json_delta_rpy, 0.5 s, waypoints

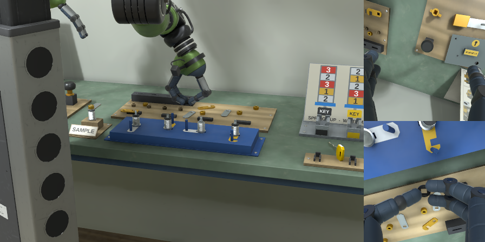R 346 -111 62, -2 7 -100, -27 96 8, 6, tips 0 -12 129, 12 10 131, -12 12 131. L 244 297 215, 8 -12 -99, -57 81 -15, 126, tips 0 75 145, 12 -74 147, -12 -74 147. Base. Camera -737 -1037 552, 70 62 -35, 65 -76 -1

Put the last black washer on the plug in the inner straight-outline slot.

{"right": {"position": {"x": -33.2, "y": -56.7, "z": 15.9}, "rotation": {"roll": 1.7, "pitch": 0.7, "yaw": -47.5}, "grip": 0.00, "thumb": {"thumb_x": 0.0, "thumb_y": 6.5, "thumb_z": -3.8}, "index": {"index_x": 0.0, "index_y": -5.0, "index_z": -2.3}, "middle": {"middle_x": 0.0, "middle_y": -6.6, "middle_z": -3.6}}, "left": {"position": {"x": -0.1, "y": -0.1, "z": 0.0}}, "base": {"forward": 0.2, "left": 0.0, "turn_left": 0.0}}
